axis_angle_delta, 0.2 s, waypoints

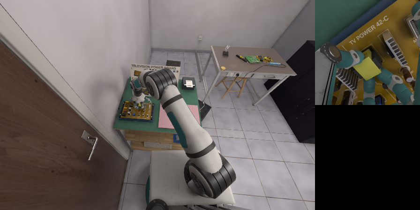R 612 327 59, 2 1 -100, -100 10 -2, 28, tips 0 -22 145, 89 -29 145, 11 20 145, -11 20 145, -89 -29 145. Base. Camera 14 187 896, 58 -1 -82, -2 -100 0

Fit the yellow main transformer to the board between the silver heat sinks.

position: -0.1 0.0 0.0; rotation: -0.28 0.81 0.52 0.2; gripper: 1.5; thumb: 0.0 0.3 -0.2; index: 0.1 0.0 0.0; middle: -0.1 -0.3 -0.1; ring: 0.1 -0.3 -0.1; little: -0.1 0.0 0.0
base: 0.0 0.0 0.0
